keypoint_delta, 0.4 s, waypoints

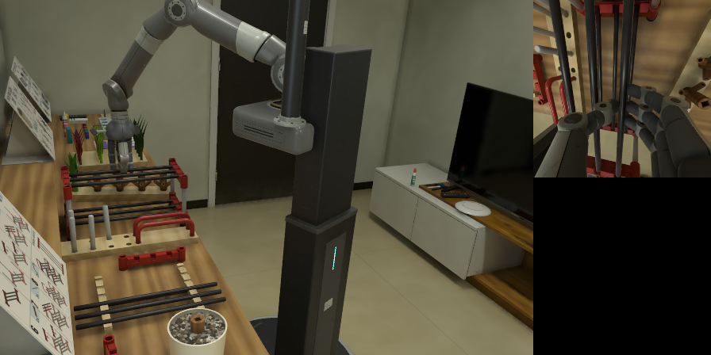R -474 658 1690, 7 98 -16, -39 17 91, 8, tips 0 -16 176, 30 15 178, 0 15 178, -30 15 178. Base. Camera 846, 2 36 93, 100 -6 0

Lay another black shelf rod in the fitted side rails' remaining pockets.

R500501500498501504502500496t500500500r500499500 B500500500
